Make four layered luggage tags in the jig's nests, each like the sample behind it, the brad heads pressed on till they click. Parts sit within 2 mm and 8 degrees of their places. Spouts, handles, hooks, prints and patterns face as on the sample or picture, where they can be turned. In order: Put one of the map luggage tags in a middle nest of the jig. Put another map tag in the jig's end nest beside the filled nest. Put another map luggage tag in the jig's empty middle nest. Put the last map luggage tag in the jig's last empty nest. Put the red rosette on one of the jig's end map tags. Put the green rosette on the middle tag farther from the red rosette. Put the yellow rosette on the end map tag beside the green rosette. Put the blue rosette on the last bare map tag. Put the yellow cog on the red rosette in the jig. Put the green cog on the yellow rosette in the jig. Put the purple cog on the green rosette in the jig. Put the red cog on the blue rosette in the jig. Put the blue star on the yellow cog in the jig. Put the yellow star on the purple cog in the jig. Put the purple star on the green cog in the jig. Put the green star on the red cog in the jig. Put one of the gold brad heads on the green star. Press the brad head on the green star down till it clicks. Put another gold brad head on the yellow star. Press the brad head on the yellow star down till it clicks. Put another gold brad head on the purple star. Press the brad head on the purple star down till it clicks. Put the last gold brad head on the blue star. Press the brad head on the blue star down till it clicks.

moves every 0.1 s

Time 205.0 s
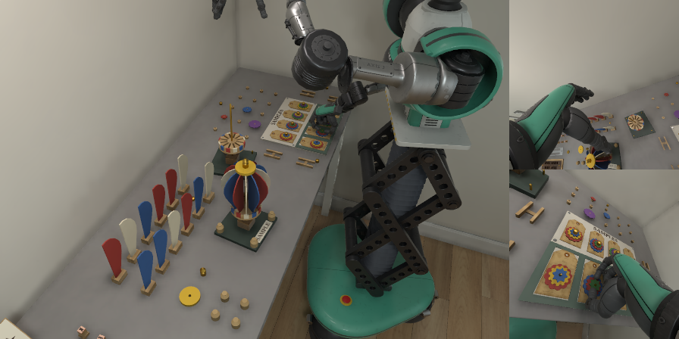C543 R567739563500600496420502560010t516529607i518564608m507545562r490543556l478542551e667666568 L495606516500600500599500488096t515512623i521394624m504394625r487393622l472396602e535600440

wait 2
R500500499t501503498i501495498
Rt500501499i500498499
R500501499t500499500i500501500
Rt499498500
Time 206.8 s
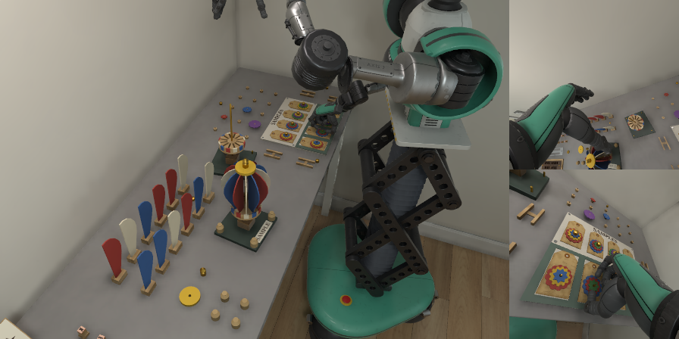C543 R567737562500600496420502560017t516524607i517569608m506544574r490541565l478540559e667666568 L495606516500600500599500488096t515512623i521394624m504394625r487393622l472396602e535600440

R500491501501497500500r500499501
R500490501501494500500l501499500
R499489500501490500500
R500487500501486499500
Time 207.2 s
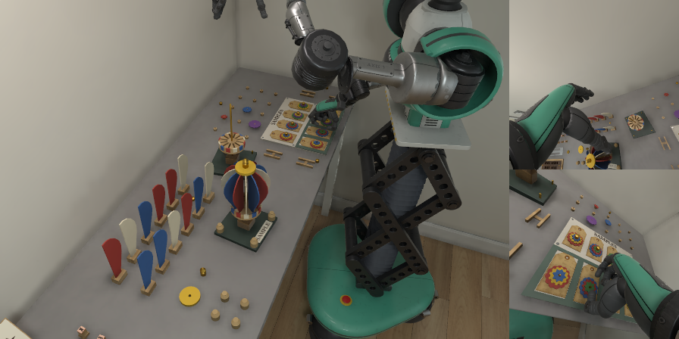C543 R566733563501600498414502552017t516524607i517569608m506544574r490540566l479539560e668665572 L495606516500600500599500488096t515512623i521394624m504394625r487393622l472396602e535600440

R500485500501483500500
R500484500501482500500
R500484499501482500500e494482537
R501486500502482500500
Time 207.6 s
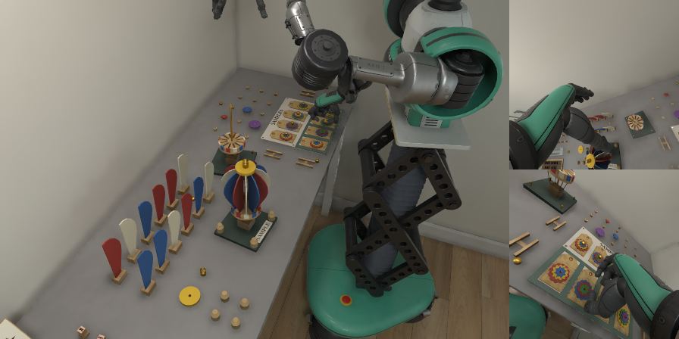C543 R566727563502600500404501529017t516524607i517569608m506544574r490540566l479539559e667659585 L495606516500600500599500488096t515512623i521394624m504394625r487393622l472396602e535600440

R501489500502484500500
R500493500501487500500
R500495499500491500500
hold
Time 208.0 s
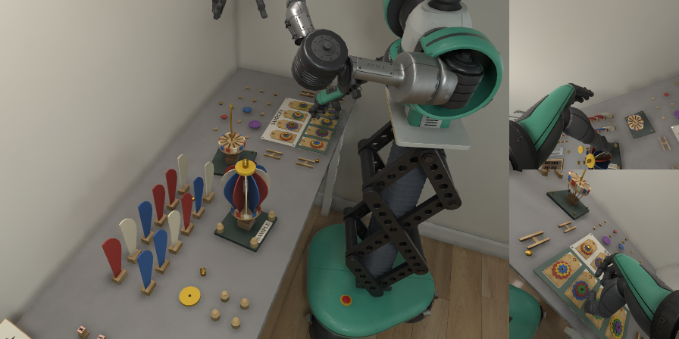C543 R566724563501600502401501512017t516524607i517569608m506544574r490540566l479539559e664653595 L495606516500600500599500488096t515512623i521394624m504394625r487393622l472396602e535600440

R500499500
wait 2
B500503497
B502513488
B504527475
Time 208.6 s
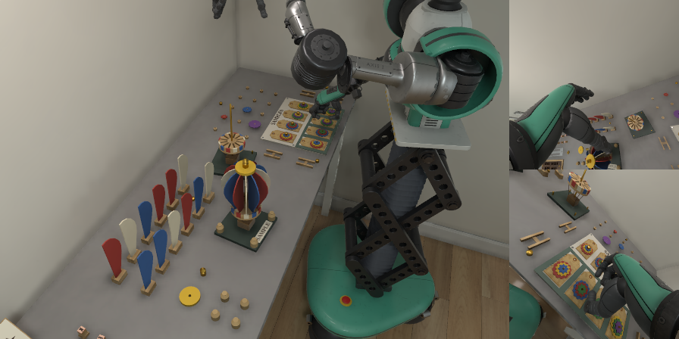C543 R567724563501600501401501513017t516524607i517569608m506544574r490540566l479539559e665652593 L495606517500600500599500488096t515512623i521394624m504394625r487393622l472396602e534600439

B506541462
B508551454
B509557449
B510557448
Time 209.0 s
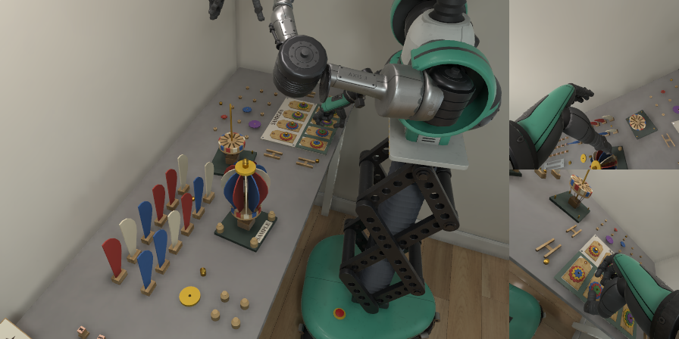C543 R569724549501600501403501525017t516524607i517569608m506544574r490540566l479539559e670652569 L492606512500600500597500475096t515512623i521394624m504394625r487393622l472396602e522600431

B509552451
B508544459
B505533469
B503519482
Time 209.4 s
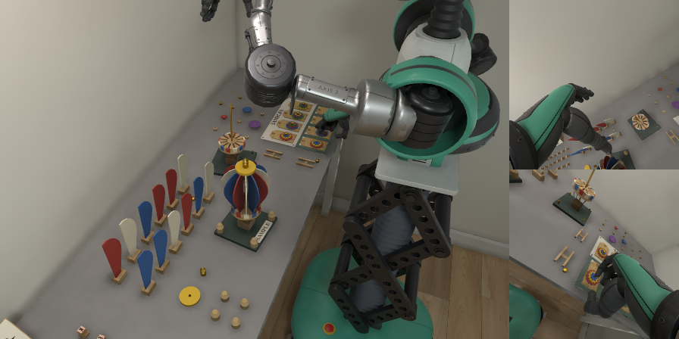C543 R570724536502600501407501537017t516524607i517569608m506544574r490540566l479539559e673652543 L489606508501600500593500464096t515512623i521394624m504394625r487393622l472396602e509600425

hold
hold
hold
hold
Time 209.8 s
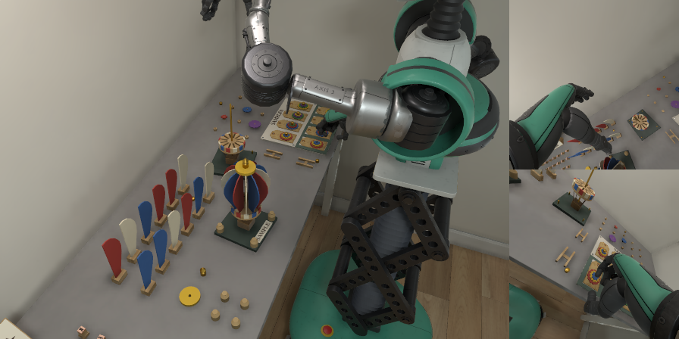C543 R570724536502600501407501538017t516524607i517569608m506544574r490540566l479539559e673652541 L489606510500600500593500463096t515512623i521394624m504394625r487393622l472396602e508600425

hold
hold
R494503494500504500500t501505500i501495500 B500500500
R488509490500508500500t501503499i501497499m500500499r500500499
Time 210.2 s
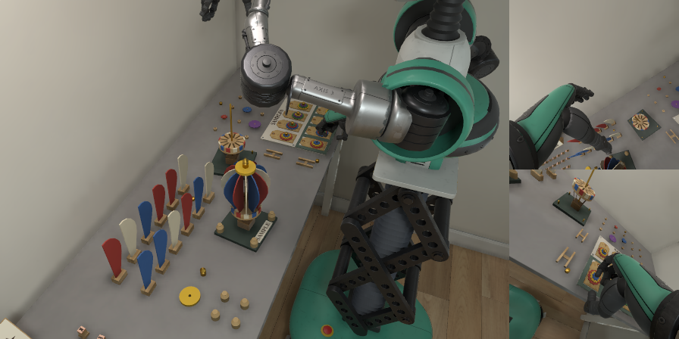C543 R569724534502600501408501539016t517525607i517568608m506544574r490540566l479539559e673654540 L489606509500600500593500463096t515512623i521394624m504394625r487393622l472396602e508600425

R479516482500513500500t500501500m499500500r499500500
R474521477500516501500i500499500m499500500
R475522477500515501500t500501499i500496499m500500499r500500499l500501499
R483520483500511500500t501501500i499500500m501500500r501500500l500501500
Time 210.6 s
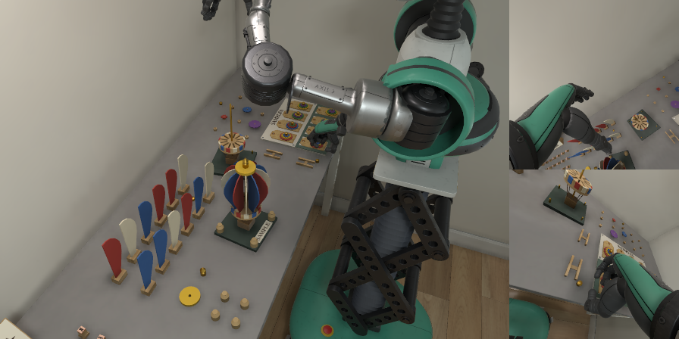C543 R561732527501600501418501557012t517527606i518565608m506544574r490540566l479539559e664669523 L489606509500600500593500463096t515512623i521394624m504394625r487393622l472396602e508600425

R492515492500506500500t501502499i500498499
R498509498t500501501i500500501m500500501r500500501l500500501
R501505501t500501500i500498500r499500500
Ri500501501
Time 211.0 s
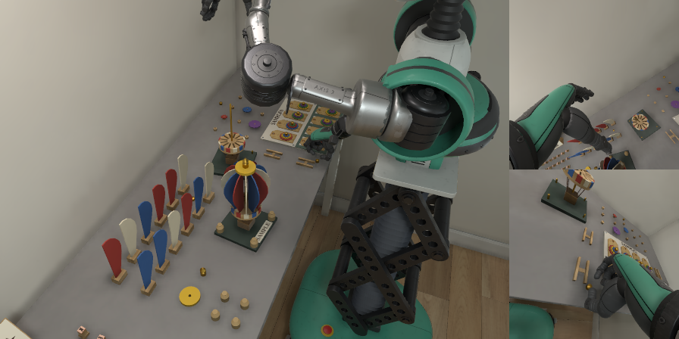C543 R558737525501600501421501561010t517529606i518564608m506543574r490540566l479539560e661672519 L489606509500600500593500463096t515512623i521394624m504394625r487393622l472396602e508600425

Ri500501500
hold
hold
R500500500
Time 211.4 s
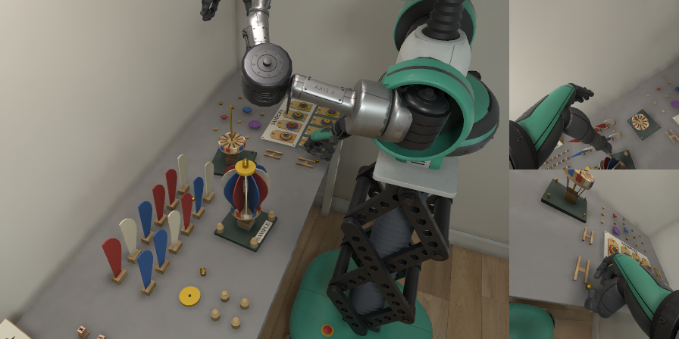C543 R558737525501600501421501561010t518529606i518565608m506544574r490540566l478539560e661672519 L489606509500600500593500463096t515512623i521394624m504394625r487393622l472396602e508600425

hold
hold
hold
R500504501
R501508501501501500500
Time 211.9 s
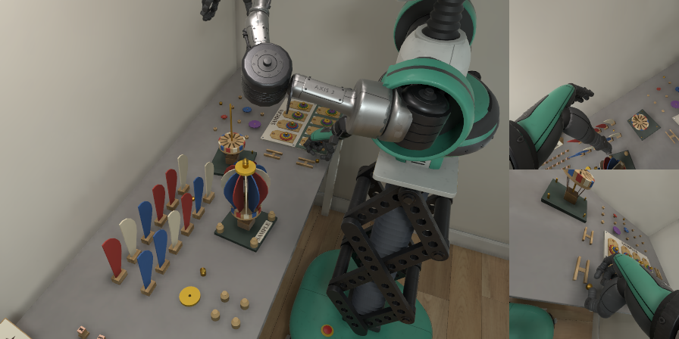C543 R558737525501600501421501561010t518529606i518565608m506544574r490540566l478539560e661672519 L489606509500600500593500463096t515512623i521394624m504394625r487393622l472396602e508600425

R501511501e498501502
R501512501e498501503
R500510501e498501502
R500508500t500502500i500497500e499501499
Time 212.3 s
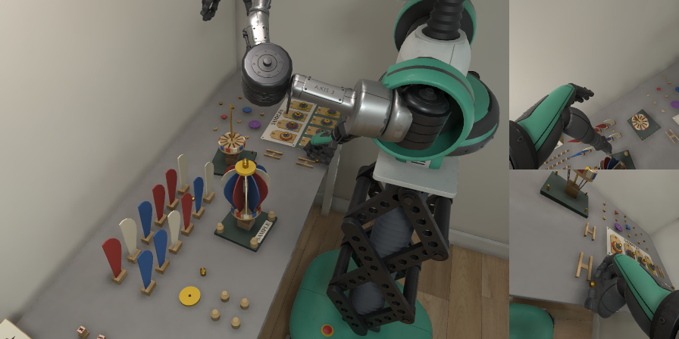C543 R559742526501600502421500562010t518529606i518565608m506544574r490540566l478539560e661673519 L489606509500600500593500463096t515512623i521394624m504394625r487393622l472396602e508600425

R500505500t500505500i500495500e499501499
R500503500e500501499
Ri501495500
Ri501495500
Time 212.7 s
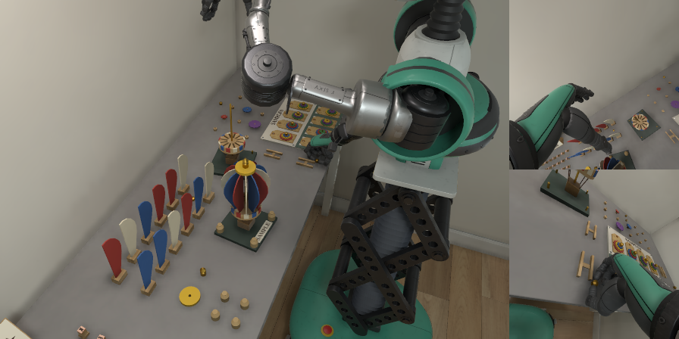C543 R559743526501600502421500562003t518534606i518560608m506544574r490540566l478539560e660673519 L489606509500600500593500463096t515512623i521394624m504394625r487393622l472396602e508600425

Ri500498500
Rt500500499i500499499l500500499
Rt500502498i500497498m500500497r500500497l501500497
Rt501503498
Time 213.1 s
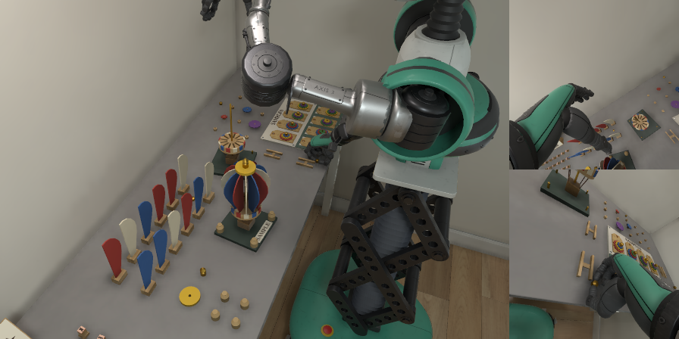C543 R559744526501600502421500562002t517533606i518558607m506544573r490540565l479539559e660673519 L489606509500600500593500463096t515512623i521394624m504394625r487393622l472396602e508600425

Rt501504499i501496499m500500497r500500497l501501497
Ri501496499m500500497r500500497l501500498
Rm500500497l500500498
Rt500504498i500495498m500500497r500500497l500500498
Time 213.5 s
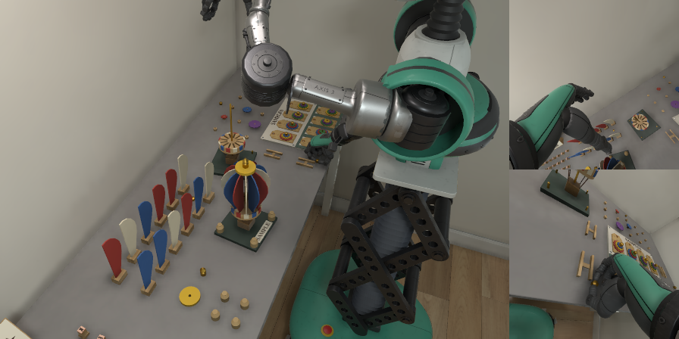C543 R559743526501600502421500562001t518534606i519558608m506544569r490540561l479540556e660673519 L489606509500600500593500463096t515512623i521394624m504394625r487393622l472396602e508600425

R500498500m500500497l500500498
R500496500m500500497r500501497l500501498
R500493500
R500488502500499500500m500500497r500501498l500501498
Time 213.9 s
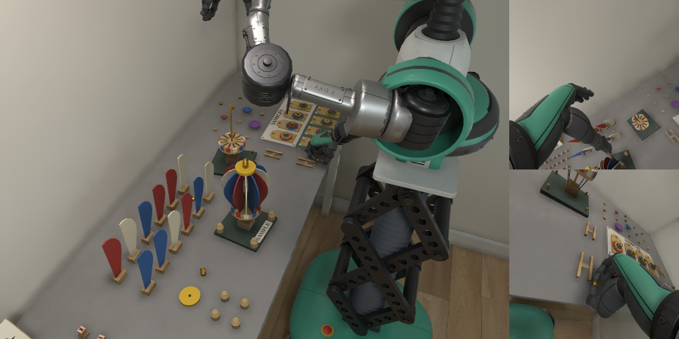C543 R559742526501600502421500562001t518534606i518558608m506544565r490540558l478541553e661673519 L489606509500600500593500463096t515512623i521394624m504394625r487393622l472396602e508600425

R501479505500497500500
R503473516500494499500
R507472531499492499500t500504499i501495498m500501499r500502499l500501499
R509478545499491499500
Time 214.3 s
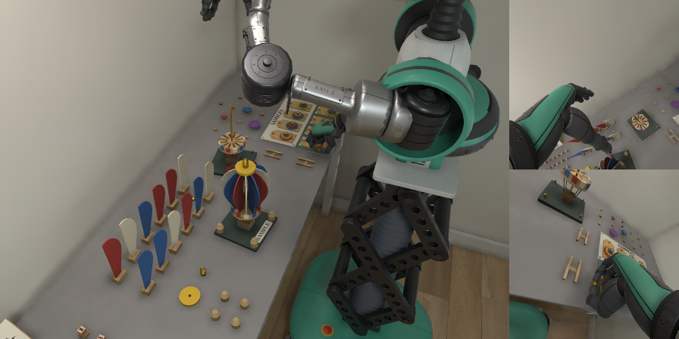C543 R560733532502600501417501556001t518534606i518558608m506544563r490541557l478542551e664669527 L489606509500600500593500463096t515512623i521394624m504394625r487393622l472396602e508600425

R511487553499491499500
R511495556500491500500
R511501556500491500500
R509506548500492500500
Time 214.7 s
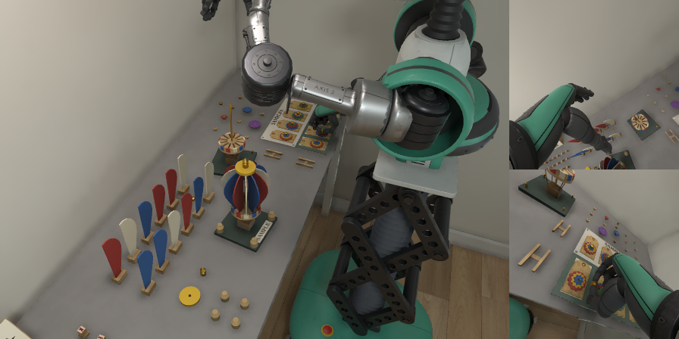C543 R565729554502600501411502545002t517534606i519557608m506545563r490542556l478542551e668656546 L489606509500600500593500463096t515512623i521394624m504394625r487393622l472396602e508600425

R507510535499494499500
R505512520499496499500
R502510509500498500500
R500507502
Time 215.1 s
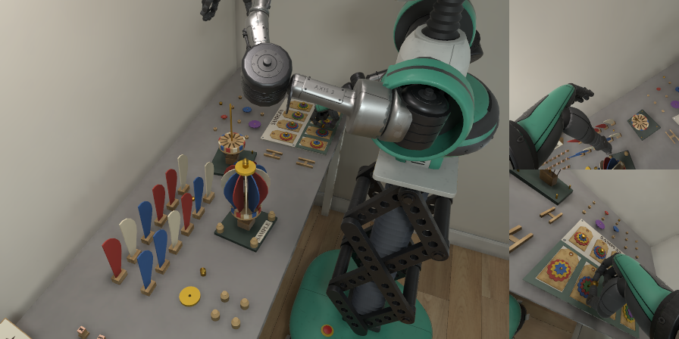C543 R567733564503600500408503538002t517534606i519557608m506545563r490542556l478542551e666650554 L489606509500600500593500463096t515512623i521394624m504394625r487393622l472396602e508600425

hold
R501502499
hold
hold
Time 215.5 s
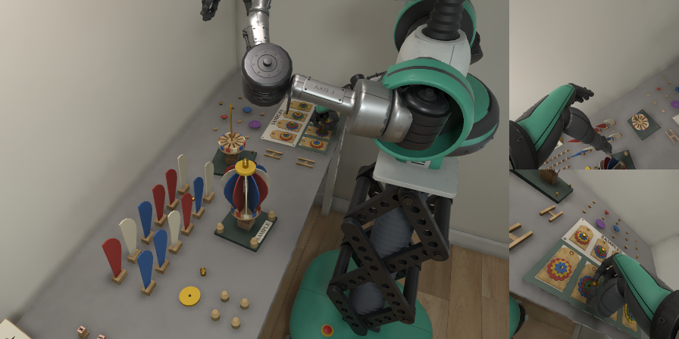C543 R567734564503600500408502539002t517534606i519557608m506545563r490542556l478542551e666651554 L489606509500600500593500463096t515512623i521394624m504394625r487393622l472396602e508600425

hold
hold
hold
R499500499502500503500
R499502499504500505500
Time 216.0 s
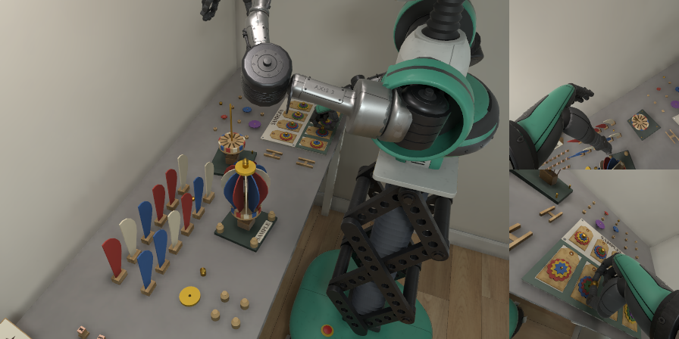C543 R567735564500600502408500539002t517534606i519557608m506545563r490542556l478542551e666651553 L489606509500600500593500463096t515512623i521394624m504394625r487393622l472396602e508600425

R500503499503500504500e505505490
R501503500502500502500
R500503500
Rt501503498i501497498
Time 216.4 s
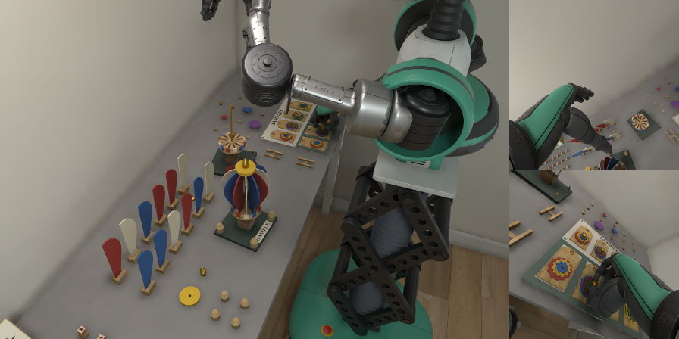C543 R567736564498600505408496538002t517534606i519557608m506545563r490542556l478542551e668653549 L489606509500600500593500463096t515512623i521394624m504394625r487393622l472396602e508600425

R499501500t500501499i500499499
R500501500t500499500i500501500
Rt500498500i500501500
Rt500497500i500501500
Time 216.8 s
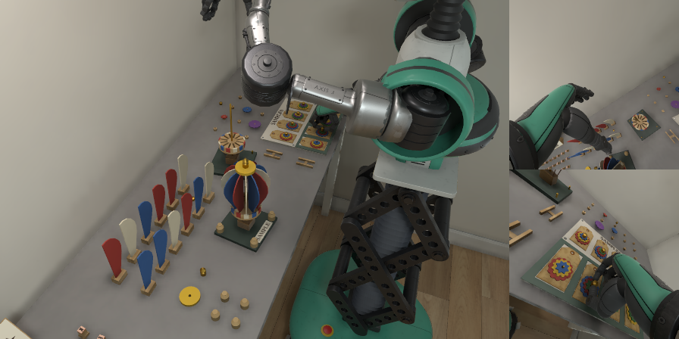C543 R566736564498600505408496538004t518533606i519559608m506545563r490542556l478542551e667653549 L489606509500600500593500463096t515512623i521394624m504394625r487393622l472396602e508600425

Rt500497500i500502500
Rt500497500i500503500
Rt500500501i499504500m500499504r500500503l501498502
Rm500499506r500499504l500499502
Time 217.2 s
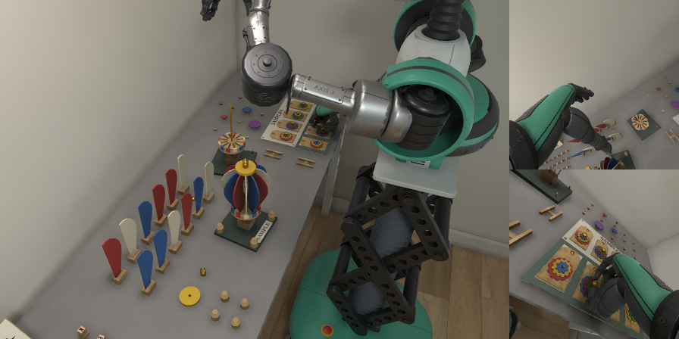C543 R567736564498600504408496538008t518530607i518563608m506544565r490542558l478541552e667653549 L489606509500600500593500463096t515512623i521394624m504394625r487393622l472396602e508600425

Rt500501500m500500506r500497504l500499504
Rm500500506r500499505l500499503
Rm500500505l501498504
R500498500m500500502r500500504l501499503
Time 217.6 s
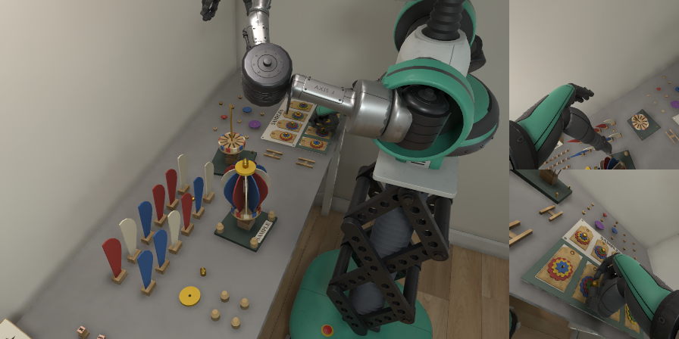C543 R567736564498600504408496538008t518531606i518564608m506544572r490541563l478539557e667653549 L489606509500600500593500463096t515512623i521394624m504394625r487393622l472396602e508600425

R500495500m500500502l501500504
R500493500t500505500i501494499m500500502r500500502
R500493500499500500500
R500495500498500499500i501495500
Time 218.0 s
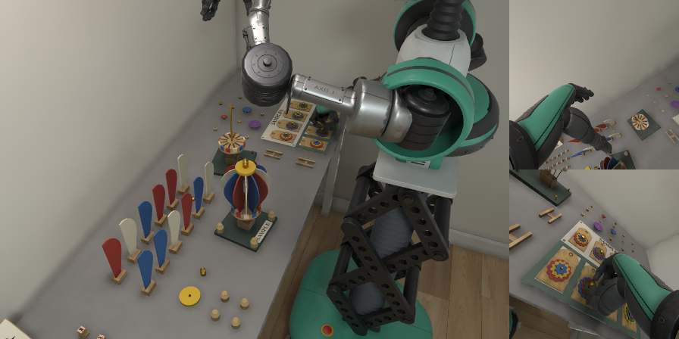C543 R567734564498600504408497539001t518535606i518559608m506543574r490540566l479539560e668652550 L489606509500600500593500463096t515512623i521394624m504394625r487393622l472396602e508600425

R501497501i501495500
R501498501499500498500i500495500
Rt500501500i500495500
R500499500499500499500t500503500i500496500
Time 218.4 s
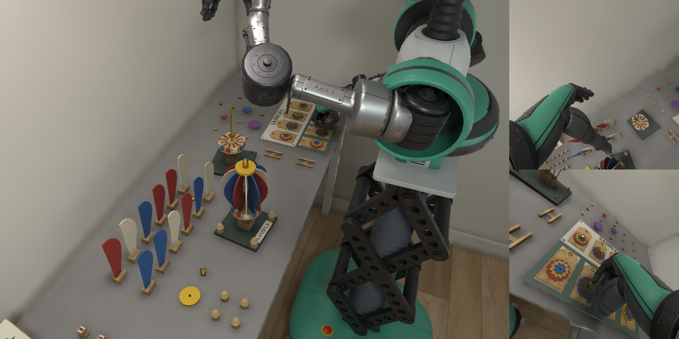C543 R567733564500600502408499539000t518536606i519554608m506544574r490540566l479540560e667650552 L489606509500600500593500463096t515512623i521394624m504394625r487393622l472396602e508600425

R500499500498500499500t500503500
Rt500504500
R500501500t500504500
R500504500t500504500
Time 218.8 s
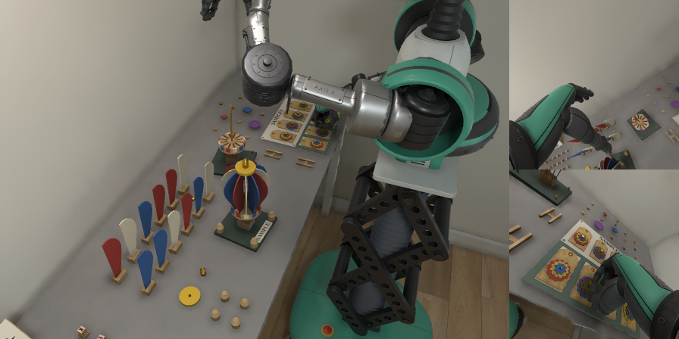C543 R567734564501600501408500539000t518540607i519552608m507544574r490540566l479540560e667650553 L489606509500600500593500463096t515512623i521394624m504394625r487393622l472396602e508600425

R500505500t500502498i501497498m500500499r500500499l500500499
R501506500t500502498i501495498m500500497r500500498l500500498
R502508500t501504497i501493496r500500497l500500497
R502510500t501506497m500500497r500500497
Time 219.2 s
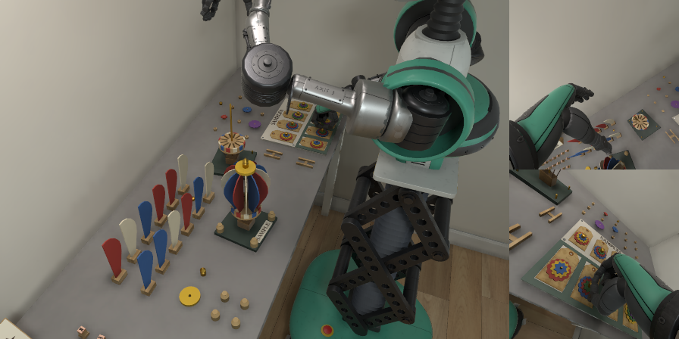C543 R567735564500600501408500538000t517540605i519551607m507544571r490540563l479540557e667651553 L489606509500600500593500463096t515512623i521394624m504394625r487393622l472396602e508600425

R502512500m500500497r500500497l501500498 L500500501
R503512500m500500497r500500497l501501498
R504512500m500500497r500500497l501501498
R504513500m500500497r500500497l500500498
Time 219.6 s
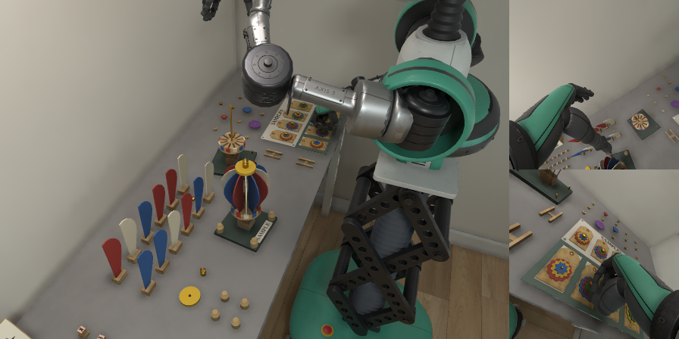C543 R566736564499600501408499538000t518540604i520551605m507544568r490540560l479540555e666651552 L489606509500600500593500463096t515512623i521394624m504394625r487393622l472396602e508600425

Rm500500497l500500498
R504512500m500500497r500501498l500500498
Rt500498503i500501503m499500508r500500507l500499506
Rt500501503i500500503
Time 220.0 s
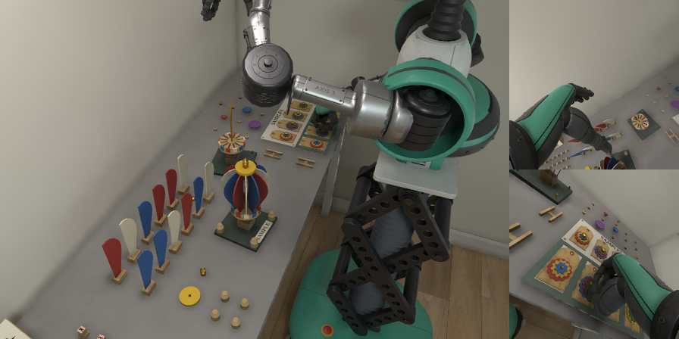C543 R566736564499600501408499538000t518540603i520551605m507543567r491540560l479540554e666652552 L489606509500600500593500463096t515512623i521394624m504394625r487393622l472396602e508600425

R504512500
R504513500
R504514500
R505516500
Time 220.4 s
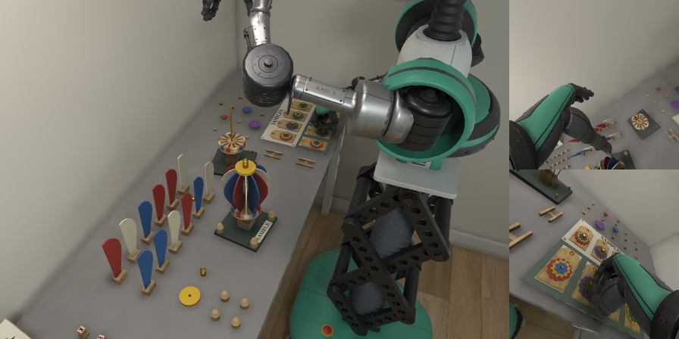C543 R566736564499600501408499538000t518540603i520551605m506544574r491540566l479539559e666652552 L490606509500600500593500463096t515512623i521394624m504394625r487393622l472396602e508600425

R505517500t500497503i499502503
Rt500499502i499500502m500500499r499500499l500500499
Rt501502500i500499501m500500497r500500497l500500497
Rt501504500r500500497l501500497
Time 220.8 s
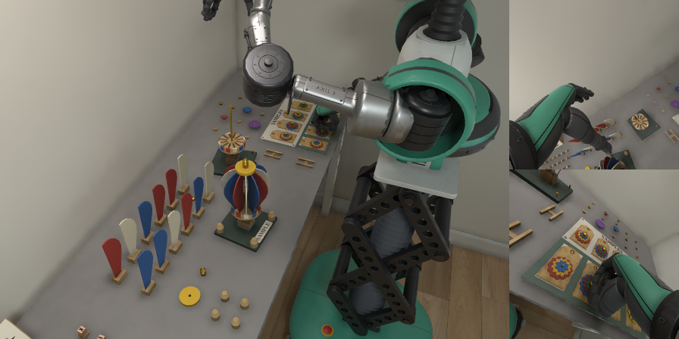C543 R567737564499600501408499538000t517538602i520550603m506544572r490540563l479539557e666652552 L490606509500600500593500463096t515512623i521394624m504394625r487393622l472396602e508600425

Rt501504501m500500497r500500497
Rm500500497r500500497l501501498
R502508500m500500497l500500498
R501500500m500500497r500500497l500500498
R499495500t501502501i499500502m500500499r500500499
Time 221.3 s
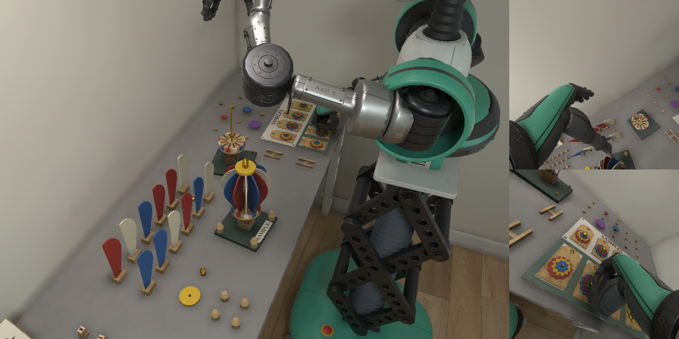C543 R567736564500600501408500538000t517539604i520550605m506544568r490540560l479539555e666651552 L489606509500600500593500463096t515512623i521394624m504394625r487393622l472396602e508600425

R499492500t501497502i499506502m500500502r500500502l500500502
R499486500t500492503i498512502m500501504l500500504
R500478500t500490502i498513501m500501504r499501504l500499503
R499465501500501499500i499508501m500500502r500500504l500499502
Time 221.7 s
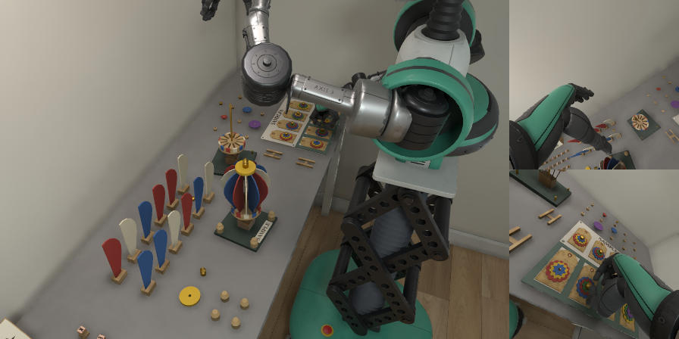C543 R567731564500600501408500539006t518532607i518562607m506545571r490540562l479539557e667649554 L489606509500600500593500463096t515512623i521394624m504394625r487393622l472396602e508600425

R499453502500502499500t500497500m500500502r500500503l500500502
R497445503r500500502e508479505
R495443504500502499500m500500502e509494494
R494442506e506510486
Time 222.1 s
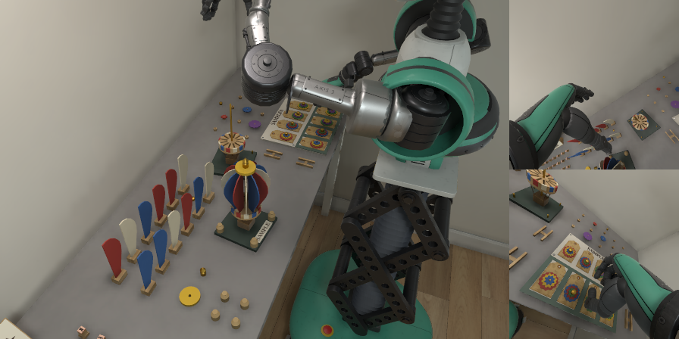C543 R566710565501600500409501541010t518529607i518565608m506544573r490540566l478539559e671642555 L489606509500600500593500463096t515512623i521394624m504394625r487393622l472396602e508600425

R493442508500502500500m500499501e500517487
R491443511e491519495
R488444514500501499500e483512510
R486447518500501499500e478501523
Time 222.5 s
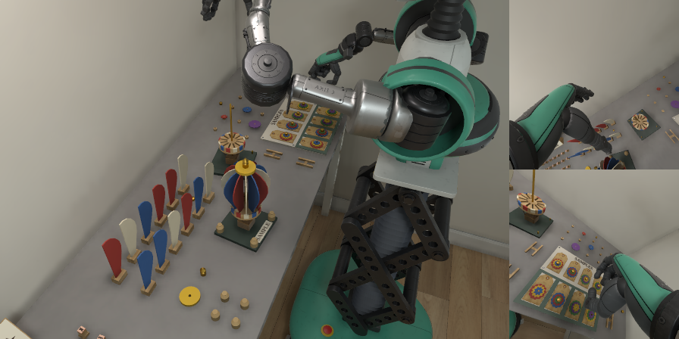C543 R562687569501600500410501543010t518529607i518565608m506543574r490540566l478539559e668649553 L489606509500600500593500463096t515512623i521394624m504394625r487393622l472396602e508600425

R483449523500502499500e474490533
R479454528e471483536
R475459533500502500500
R472468537500502500500
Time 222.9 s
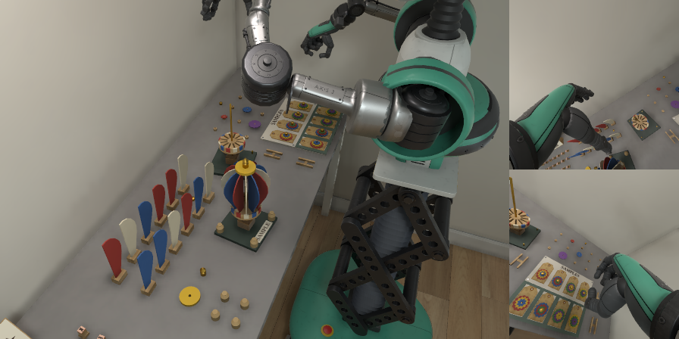C543 R556669578502600500411502545010t518529607i518565608m506543574r490540566l478539559e657643566 L489606509500600500593500463096t515512623i521394624m504394625r487393622l472396602e508600425

R470477539500502500500
R473486536500502500500
R480493528
R488498517
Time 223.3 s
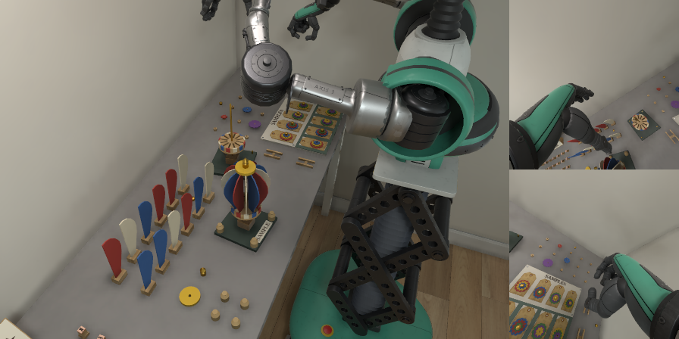C543 R544660594503600499412503547010t518529607i518565608m506543574r490540566l478539559e648630577 L489606509500600500593500463096t515512623i521394624m504394625r487393622l472396602e508600425

R495499507
hold
hold
hold
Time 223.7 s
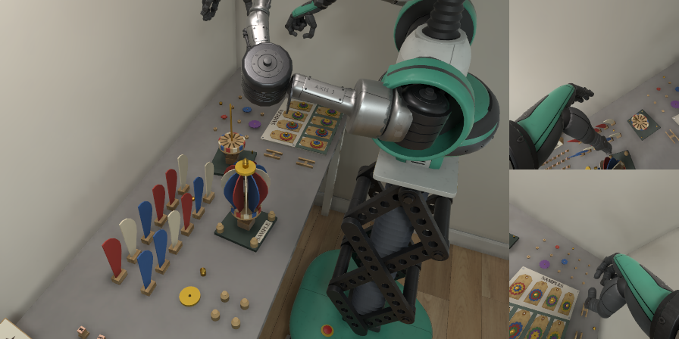C543 R543660596502600499412502547010t518529607i518565608m506543574r490540566l478539559e647628577 L489606509500600500593500463096t515512623i521394624m504394625r487393622l472396602e508600425

hold
hold
hold
R500501499
hold
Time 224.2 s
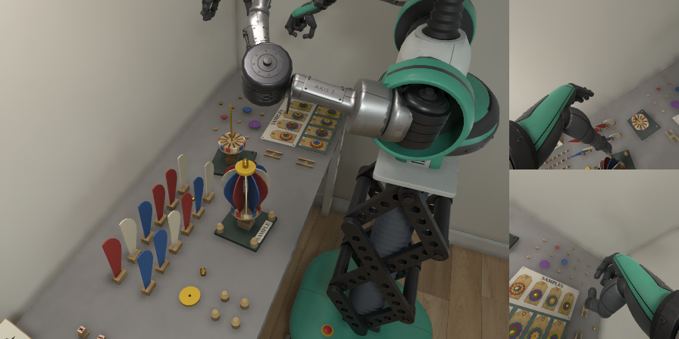C543 R543660596502600500412502547010t518529607i518565608m506543574r490540566l478539559e647629577 L489606509500600500593500463096t515512623i521394624m504394625r487393622l472396602e508600425

hold
hold
R500501500 L500501500
R500505500e498507500 L500506500e499511504
R500511500e497518500 L499512500e498521506
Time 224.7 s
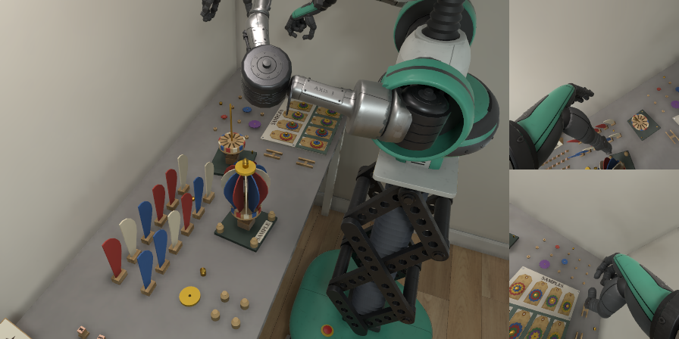C543 R543662596502600500412502547010t518529607i518565608m506543574r490540566l478539559e647629577 L489608509500600500593500463096t515512623i521394624m504394625r487393622l472396602e508601425

R499518500500500499500e495530499 L499519500e497530508
R499522500e495536498 L499522500e497532507
R499525500e495538497 L500525501e496534507
R500529499e496540497 L500529500e496536506
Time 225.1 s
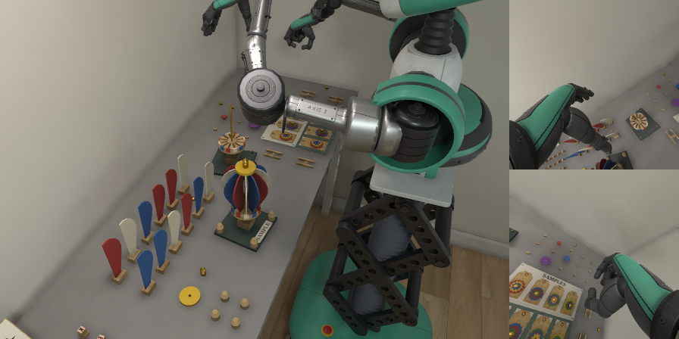C543 R543671596503600500412503547010t518529607i518565608m506543574r490540566l478539559e645643577 L489616510501600500593500463096t515512623i521394624m504394625r487393622l472396602e506615428

R500525500e495539497 L500526500e496534506
R500523500e496535497 L499523500500500499500e496530506
R500521500e496532498 L499522500e496528506
R499522500e495532498 L500523500e495527504
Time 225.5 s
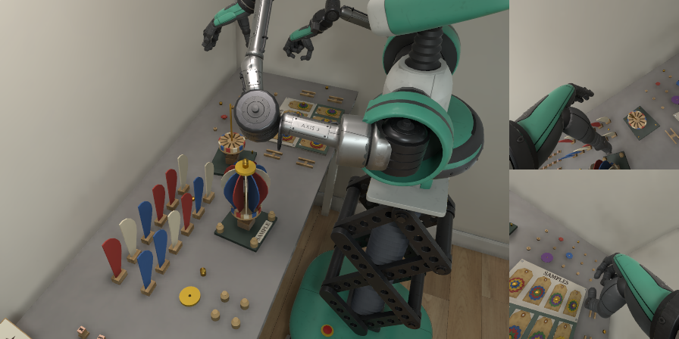C543 R543682596503600500412503547010t518529607i518565608m506543574r490540566l478539559e643657575 L488628510501600500593499463096t515512623i521394624m504394625r487393622l472396602e504628430

R500523500e495533498 L500523500e495525502
R500523500e495533497 L500522500e494522501
R500521500e495531498 L500521499e494519500
R500520500e495531498 L500521500e493518499
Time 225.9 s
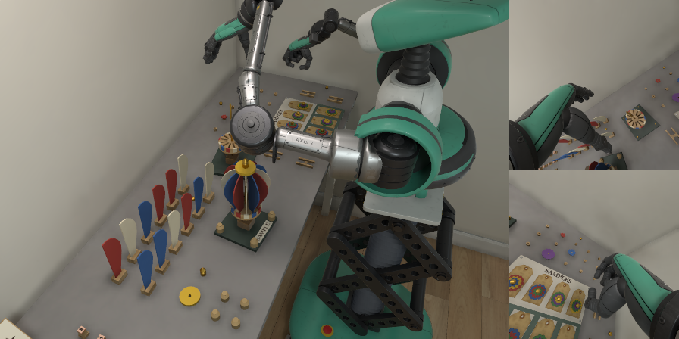C543 R542690596503600499412503547010t518529607i518565608m506543574r490540566l478539559e642671574 L488636510501600500593499463096t515512623i521394624m504394625r487393622l472396602e502637430

R500521499e495532498 L500521500e493518499
R500523499e494533497 L500523500e493519499
R500521500e494531498 L500521500e493517498
R500521500e494531498 L500521500e493517498
